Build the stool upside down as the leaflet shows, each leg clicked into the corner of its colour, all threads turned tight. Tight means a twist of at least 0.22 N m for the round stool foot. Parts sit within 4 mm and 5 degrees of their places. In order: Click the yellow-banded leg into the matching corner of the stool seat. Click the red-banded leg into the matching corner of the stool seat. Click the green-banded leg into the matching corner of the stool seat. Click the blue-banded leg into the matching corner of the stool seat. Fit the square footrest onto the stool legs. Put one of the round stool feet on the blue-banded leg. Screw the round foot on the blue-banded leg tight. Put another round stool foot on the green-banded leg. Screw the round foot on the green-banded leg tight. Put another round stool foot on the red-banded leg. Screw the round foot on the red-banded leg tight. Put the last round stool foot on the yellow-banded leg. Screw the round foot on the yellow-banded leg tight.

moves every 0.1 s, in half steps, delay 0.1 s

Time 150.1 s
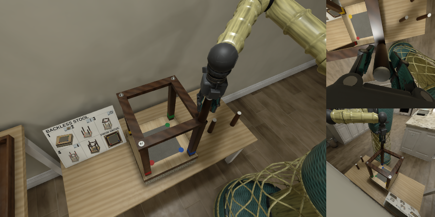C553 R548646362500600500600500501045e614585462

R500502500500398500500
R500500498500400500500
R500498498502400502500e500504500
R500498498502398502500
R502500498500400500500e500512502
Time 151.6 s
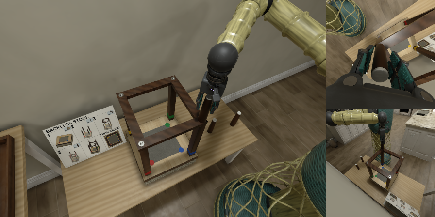C553 R548646362500600499404501529045e614589463

R500500500502398500500
R500498498500398500500e500504500
R502498498500400500500
R500500500500400500500e502506502
R500498498500400500500
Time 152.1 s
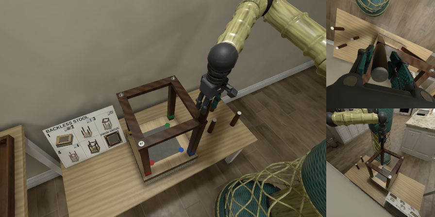C553 R548646362500600500421500439045e613590463

R500500498500400500500e498508500
R500500498502400500500
R500500500502400500500
R500498498500398500500e498508500
R500500498500398500500
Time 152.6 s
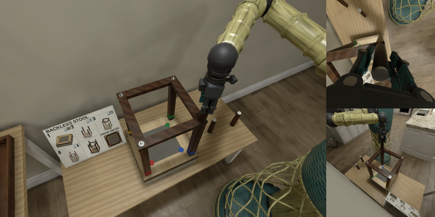C553 R548646362501600500503500400045e613591463

R500500500500400500500
R500500500500412500500
R500500498500450500500
hold
R500500498500498500500
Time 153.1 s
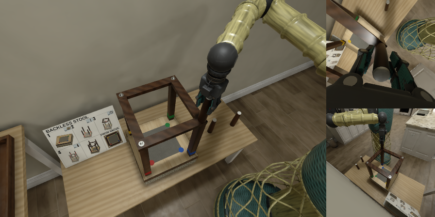C553 R548646362501600499572499431045e613592463

hold
hold
hold
R500498498500524500482
R500498498500550500500e502502502
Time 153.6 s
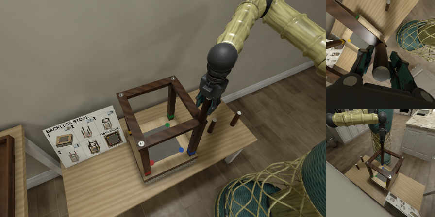C553 R548646362501600499572499431045e613592463

R502500500500574500500
R502500500500592500500
R500500498500598500500e500496500
R500500498500600500500
R500500498500602500500
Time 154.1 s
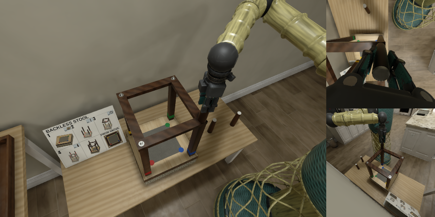C553 R548646362500600500503500400031e613591463

R500500498500600500500e500498500
R500500496498600500500
R500500496498600500500
R500500496498602500500e500500500
R500500496500602500500
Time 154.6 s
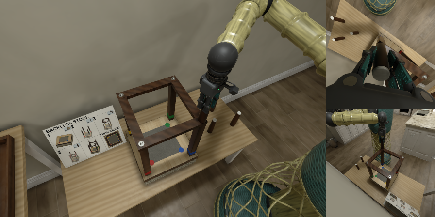C553 R548646362500600500421500439031e614590463

R500500496498602500500
R499500496498600500500e502498500
R499500496500602500500
R499500496500602500500
R497500496500600502500e498502500
